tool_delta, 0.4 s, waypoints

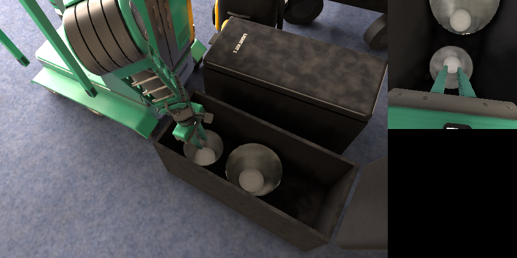R -76 954 460, 19 98 -4, -47 6 -88, 28. Camera 1146, -10 88 47, 99 11 0

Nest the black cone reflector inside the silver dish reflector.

R493503526492500507500
